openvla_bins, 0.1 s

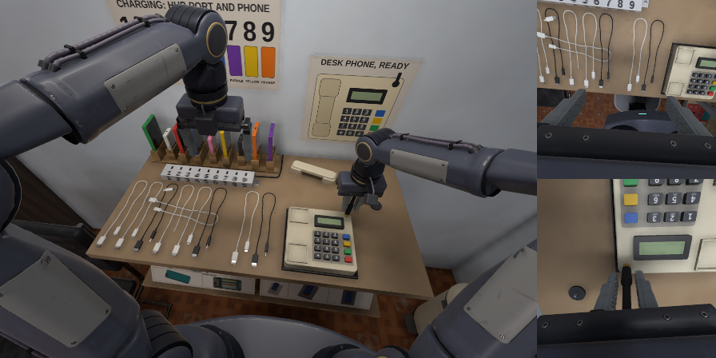R 236 77 688, 0 66 75, -100 -5 4, 23. L -104 -58 511, 0 66 75, 99 9 -8, 110. Base. Camera 1512, 0 -66 -75

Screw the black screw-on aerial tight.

127 129 128 130 123 122 1 128 128 128 128 128 128 255 128 128 128
